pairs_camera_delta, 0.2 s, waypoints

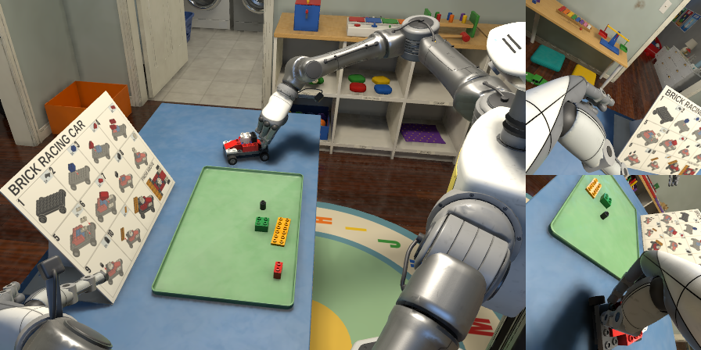R 11 -97 1294, -31 70 64, -43 50 -75, 4, tips 16 36 135, 17 65 136, 7 49 68, -12 46 60. L -284 151 594, 2 -18 98, 97 -25 -6, 104, tips 9 10 133, 25 -112 135, 6 -113 135, -11 -113 131. Camera 1459, 2 -83 -56

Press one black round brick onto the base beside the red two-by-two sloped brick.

R: position x=+0 y=+1 z=+1 grip=+1 thumb thumb_x=+0 thumb_y=+0 thumb_z=+0 index index_x=+0 index_y=+0 index_z=+0 middle middle_x=+0 middle_y=+0 middle_z=+1 ring ring_x=+0 ring_y=+0 ring_z=+0 | L: position x=+0 y=+0 z=+0
